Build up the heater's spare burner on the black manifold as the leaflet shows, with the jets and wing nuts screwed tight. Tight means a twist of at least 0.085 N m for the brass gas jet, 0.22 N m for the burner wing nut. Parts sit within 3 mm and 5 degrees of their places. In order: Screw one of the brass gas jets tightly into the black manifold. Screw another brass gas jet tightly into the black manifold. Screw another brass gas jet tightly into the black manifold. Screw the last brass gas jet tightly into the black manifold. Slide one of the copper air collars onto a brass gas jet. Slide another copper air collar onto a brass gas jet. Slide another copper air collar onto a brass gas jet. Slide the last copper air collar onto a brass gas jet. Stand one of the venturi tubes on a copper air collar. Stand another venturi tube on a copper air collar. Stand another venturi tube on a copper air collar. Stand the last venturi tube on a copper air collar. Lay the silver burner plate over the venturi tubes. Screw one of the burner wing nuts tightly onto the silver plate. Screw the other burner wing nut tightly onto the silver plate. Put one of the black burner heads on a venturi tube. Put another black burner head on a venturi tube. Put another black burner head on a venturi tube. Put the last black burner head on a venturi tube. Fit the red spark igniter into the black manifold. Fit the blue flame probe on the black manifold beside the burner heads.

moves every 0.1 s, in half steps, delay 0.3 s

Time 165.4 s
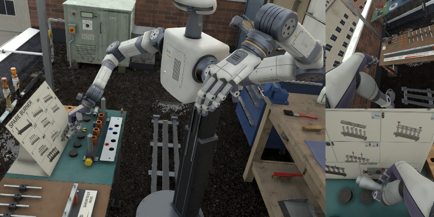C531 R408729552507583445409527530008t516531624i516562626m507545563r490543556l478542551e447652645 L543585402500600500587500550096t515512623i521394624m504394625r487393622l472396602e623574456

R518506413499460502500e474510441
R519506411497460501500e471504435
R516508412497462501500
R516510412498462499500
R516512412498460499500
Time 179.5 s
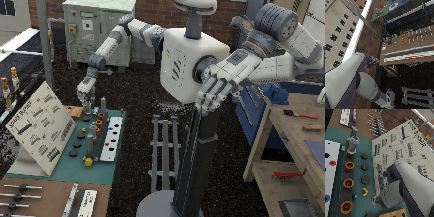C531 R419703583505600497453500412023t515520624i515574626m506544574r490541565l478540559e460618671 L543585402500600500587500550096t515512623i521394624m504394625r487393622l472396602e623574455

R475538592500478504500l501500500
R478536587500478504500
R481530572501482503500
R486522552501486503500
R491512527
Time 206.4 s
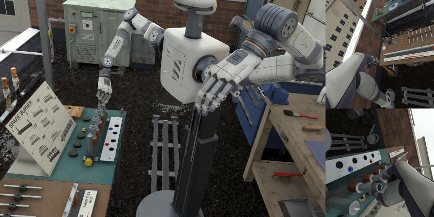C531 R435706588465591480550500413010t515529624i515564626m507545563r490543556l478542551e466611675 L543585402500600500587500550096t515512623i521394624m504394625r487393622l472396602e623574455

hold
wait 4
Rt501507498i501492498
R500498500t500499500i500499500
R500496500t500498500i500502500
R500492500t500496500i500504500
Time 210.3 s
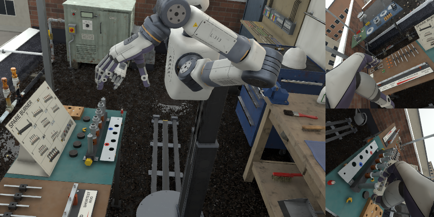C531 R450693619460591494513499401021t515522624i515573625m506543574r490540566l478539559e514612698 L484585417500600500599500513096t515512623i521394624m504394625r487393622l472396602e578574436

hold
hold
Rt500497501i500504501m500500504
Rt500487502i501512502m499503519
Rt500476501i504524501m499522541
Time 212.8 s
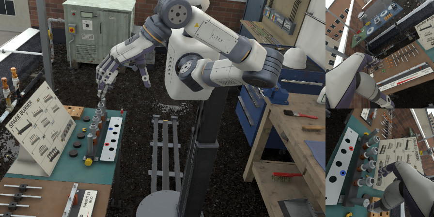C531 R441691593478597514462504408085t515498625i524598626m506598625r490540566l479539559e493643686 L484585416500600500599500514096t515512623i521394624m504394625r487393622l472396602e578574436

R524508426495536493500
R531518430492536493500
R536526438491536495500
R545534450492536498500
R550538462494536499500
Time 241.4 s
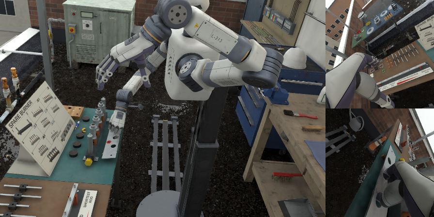C531 R460741563476597492505493400006t517532622i516562623m506545563r490543556l478542551e497676664 L484585416500600500599500514096t515512623i521394624m504394625r487393622l472396602e578574436

hold
hold
hold
R500500500t500512496i502487496
Rt500501500i500499500
Rt500498500i500502500
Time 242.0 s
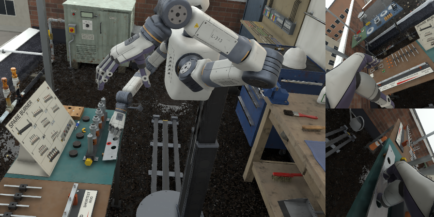C531 R460743563477597492505493400006t516532622i516562623m506545563r490543556l478542551e497676664 L484585416500600500599500514096t515512623i521394624m504394625r487393622l472396602e578574436

Rt500496500i500503500
Rt500488501i500510501m500499503r500499502l500499501
Rt499481501i499516501m500499507r501497503l501497503
Rt499480502i499517501m500498507r500499505l500499503
Rt499482501i499513500m500499507r500499503l501499505
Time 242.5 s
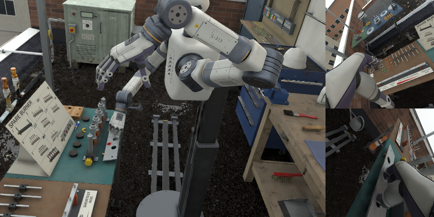C531 R460743563476597492505493400012t516529622i516567624m506545563r490543556l478542551e496676664 L484585416500600500599500514096t515512623i521394624m504394625r487393622l472396602e578574436

Rt500487500i500502500m500500505r500500506l501499504
Rt501491500i500496500l501499504
Rr500500504
R501504503t502510500i501492500r500500501
Rt502525498i502481498m500500497r500500498l500500498
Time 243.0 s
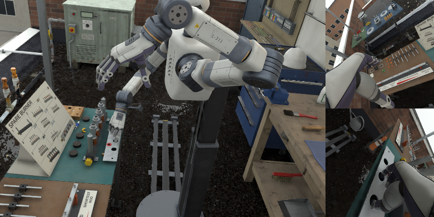C531 R460742562476597492505493400041t514508624i515585625m506543573r490540563l479539557e496676664 L484585416500600500599500514096t515512623i521394624m504394625r487393622l472396602e578574436

Rt503536494i503472494r500500497
Rt501498500i499507500m500500501r500500502l500500501
Rt501489501i499514501m500500503r500500502
Rt500481502i498520502r500500502
Rt501485501i499509500r500500501
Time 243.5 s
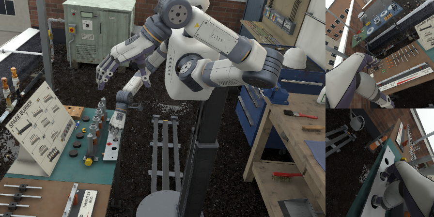C531 R460743563476597492505493400013t515527623i517565623m506543571r490540563l478539557e497676664 L484585417500600500599500514096t515512623i521394624m504394625r487393622l472396602e578574436

Rt501489500i499500500
R501502503i500496500
R503496499
R505488499
R506480497t501500501
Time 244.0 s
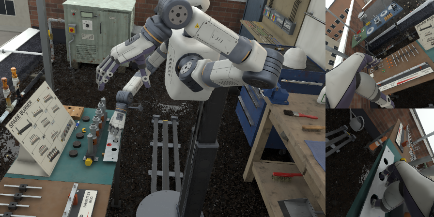C531 R460742562476597492505493400039t514510624i514584625m506543574r490540566l478539559e497676664 L484585416500600500599500514096t515512623i521394624m504394625r487393622l472396602e578574436

R505474499t500505500
R503466499t500507500
R500456500500502500500
R494448503501504498500
R482436508503512495500
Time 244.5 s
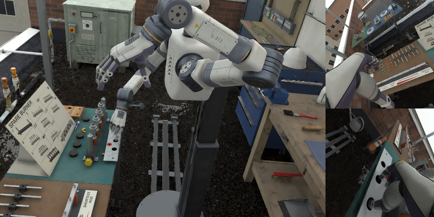C531 R461738562476597492505493400039t515508624i515581625m506543574r490540566l478539559e497676665 L484585416500600500599500514096t515512623i521394624m504394625r487393622l472396602e578574436

R465420512505522491500
R457408515507528488500
R457410515508532486500
R463416509508536486500
R472426500508536486500
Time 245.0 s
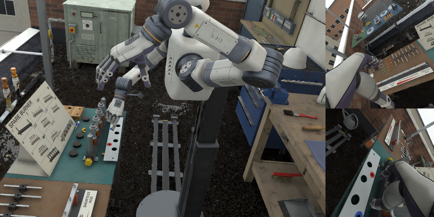C531 R456720564480598497493495400035t515512624i515581625m506543574r490540566l478539559e494672667 L484585416500600500599500514096t515512623i521394624m504394625r487393622l472396602e578574436

R480438491507536488500
R485450478505536491500
R486460469502538492500
R490470465500538496500
R498480464499538497500
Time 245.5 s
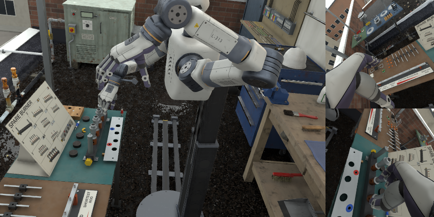C531 R449701565493599507462504407035t515512624i515581625m506543574r490540566l478539559e485671661 L484585416500600500599500514096t515512623i521394624m504394625r487393622l472396602e578574436

R507488467499538497500
R517496475499538497500
R530506485498538499500
R537516491497538501500
R539526500499538502500
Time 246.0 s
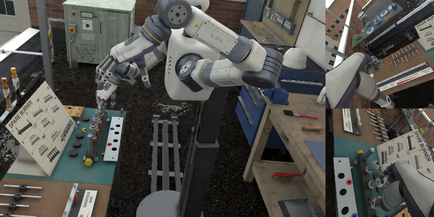C531 R449695556500600508433506426035t515512624i515581625m506543574r490540566l478539559e480677646 L484585416500600500599500514096t515512623i521394624m504394625r487393622l472396602e578574436

R535538507500538500500
R530552512497538501500
R522564515496538502500
R514576520496538502500
R504582521495536504500
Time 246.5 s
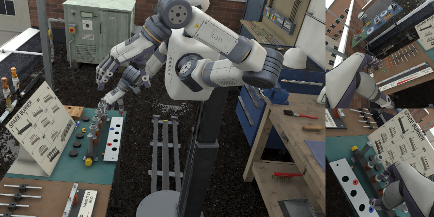C531 R458701556502600506412505453035t515512624i515581625m506543574r490540566l478539559e489686639 L484585416500600500599500514096t515512623i521394624m504394625r487393622l472396602e578574436

R497590521495534504500e553510516
R492586518495532504500e542508511
R489572515497526505500e533506503
R492548509498518503500e523506500
R497522505
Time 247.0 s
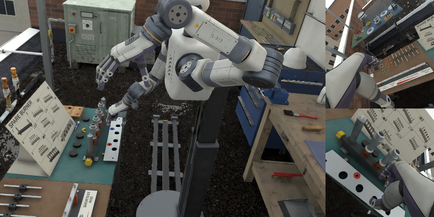C531 R459723561501600501401501485035t515512624i515581625m506543574r490540566l478539559e504691643 L484585416500600500599500514096t515512623i521394624m504394625r487393622l472396602e578574436

R499504502499502502500
hold
hold
Ri500501500
Rt500495501i502507501m499501509
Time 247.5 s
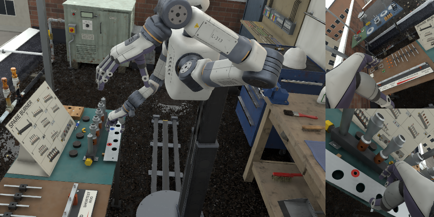C531 R458731562498600500400498496035t515512624i515581625m506543574r490540566l478539559e509692643 L484585416500600500599500514096t515512623i521394624m504394625r487393622l472396602e578574436

Rt500486501i505515501m498512533
Rt500480499i506517500m499533546
Rt500482498i506514499m501554538
Ri505510498m502548518
Rt500495499m501528503
Ri501503499m500513499
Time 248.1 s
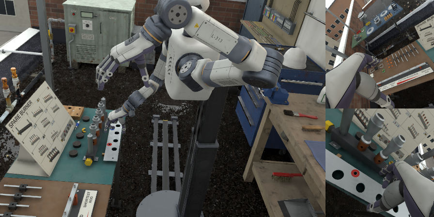C531 R458731562498600500400498496071t515496625i520599626m504564616r490540566l478539559e509692643 L484585416500600500599500514096t515512623i521394624m504394625r487393622l472396602e578574436

hold
R499502502t500510501i500493501m500495500
R497504505t500508501i500491501m500499500
R495508504t500509502i500494501m500493500r500500499
R496512502t500503500i500497500m500497500r499500500
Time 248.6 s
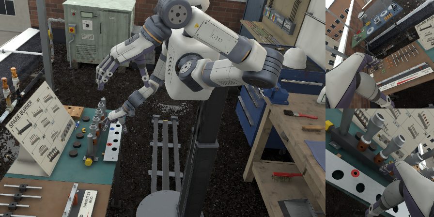C531 R458731562498600500400498496096t515488623i524606624m506605625r490540566l478539559e509692643 L484585416500600500599500514096t515512623i521394624m504394625r487393622l472396602e578574436

R500518500t500503500i500497500m500495500r500500501
R500522500t500499500i500499500m500499500r500500501
R500524500t500513501i500493501m500492500r500500498l501500499
R500524500t500501500i500499500m500497500r500500499l501500500
R503522499t500506500i500497500m500497500r500500499
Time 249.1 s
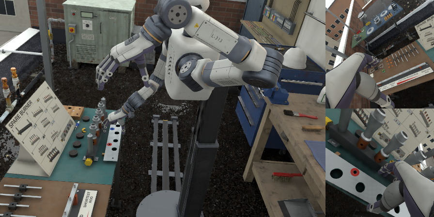C531 R457734563498600500400498495082t515499625i524595626m506598625r490540566l478539559e510692644 L484585416500600500599500514096t515512623i521394624m504394625r487393622l472396602e578574436

R502520501t500494499i500502499m500501500r500500501l500500501
R500514500
R500510500
R500506500i500501500
hold
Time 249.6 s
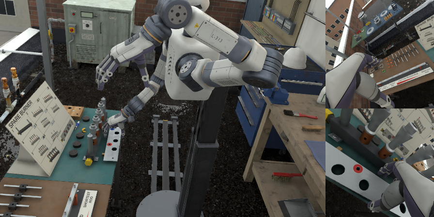C531 R458740563498600500400498496076t515503625i524593626m506594625r490540566l479539559e511692643 L484585416500600500599500514096t515512623i521394624m504394625r487393622l472396602e578574436

hold
Rt500504500i500495500m500495500
Rt500511500i500488500m500488500
Rt500511500i500488500m500488500
Rt500509500i500495500m500495500
Rt500508500i500497500m500497499r500500499l500500499
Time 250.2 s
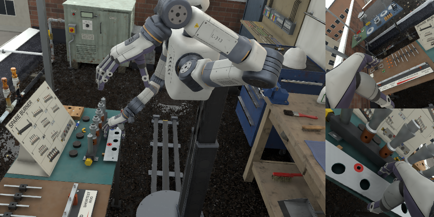C531 R458741563498600500400498496074t515502625i524591625m506591625r490540566l479539560e511692643 L484585416500600500599500514096t515512623i521394624m504394625r487393622l472396602e578574436

Rt501521499i499491500m500491498r500500497l500500497
Rt502533495i499485499m500485497l501500497
Rt502532495r500500497
Rt502533494i499483498m500483496r500500497l501501498
Rl501500498
Rr500500497l500500498
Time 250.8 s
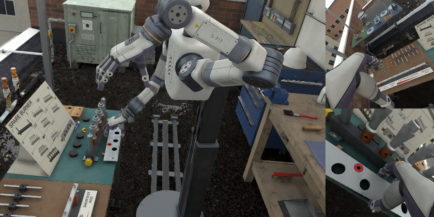C531 R458741563498600500400498496062t515508625i524585625m506585625r490540563l479539557e511692643 L484585416500600500599500514096t515512623i521394624m504394625r487393622l472396602e578574436

Rm500483497r500500497l500500498
R500484500
R500466500500498500500t502532495r500501497l500501498
R502444501e484494507
R502428504498496499500
R502422504498494499500t502531495i498485498m499485497r500501499l500501499
R501422505498494499500
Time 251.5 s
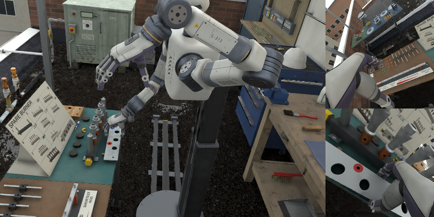C531 R458738563499600500400499495062t515508625i524585625m507585625r490540558l479540553e511692644 L484585416500600500599500514096t515512623i521394624m504394625r487393622l472396602e578574436

R501422505498494499500t502530496i499485499r499501499l500501499
R497422505498496499500e472494500
R489422503r500502499e464494491
R481426501e460496482
R470432499500502500500t501531495
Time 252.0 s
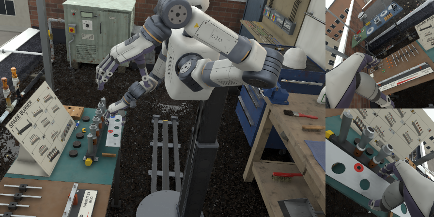C531 R458718564499600498400499491062t516508625i523585625m506585625r490542556l478542551e507690646 L484585416500600500599500514096t515512623i521394624m504394625r487393622l472396602e578574436

R460438498502504501500t501532494i499484498m500484497
R445448496502508501500
R436462495502510501500
R432482493502508501500
R432500493502508501500t502530496i498485499m499485498
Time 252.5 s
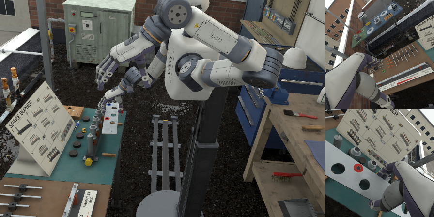C531 R452700565499600498400499491062t515508625i524585625m506585625r490543556l478542551e496689640 L484585416500600500599500514096t515512623i521394624m504394625r487393622l472396602e578574436

R443510495502506501500t502529497i498486499m499486498
R459512495500504500500t502527497i499487499m499487498e483492493
R477512496t502526497e491494499
R492512498t502528496
R502514501t502531496i499485499m500485497
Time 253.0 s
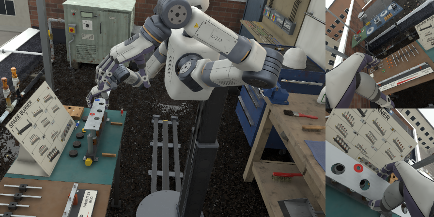C531 R435696563499600500400499498062t515507624i524585625m506585625r490543556l478542551e487687633 L484585416500600500599500514096t515512623i521394624m504394625r487393622l472396602e578574436

R502516501t502532495i499484499m500484497
R500516500
R500510500
R500504500
hold
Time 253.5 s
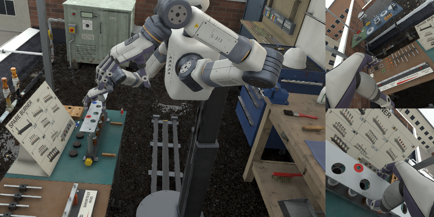C531 R432700563499600499400499499062t515508624i524585625m506585625r490543556l478542551e487686634 L484585416500600500599500514096t515512623i521394624m504394625r487393622l472396602e578574436

hold
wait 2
R503500499
R503504499
R503504499
R502506501
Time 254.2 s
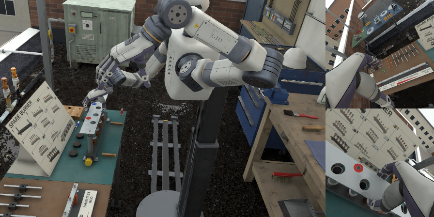C531 R432702563499600499400499499062t515507624i524585626m506585625r490543556l478542551e488687634 L484585416500600500599500514096t515512623i521394624m504394625r487393622l472396602e578574436

R500506500
R500506500
R500504500
R500504500
hold
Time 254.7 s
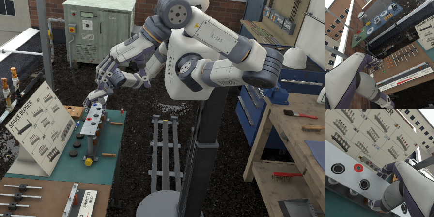C531 R433704563499600499400499499062t515507624i524585626m506585625r490543556l478542551e489687634 L484585416500600500599500514096t515512623i521394624m504394625r487393622l472396602e578574436

hold
hold
R500500500
R500502500
R500504500
R500506500
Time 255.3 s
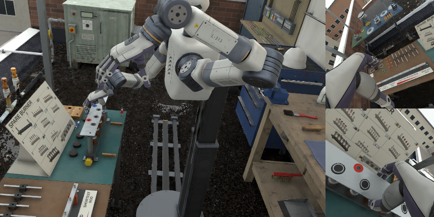C531 R433705563499600499400499499062t515507624i524585626m506585625r490543556l478542551e489687634 L484585416500600500599500514096t515512623i521394624m504394625r487393622l472396602e578574436

R502506501
R502506501
R500504500
hold
R501502498
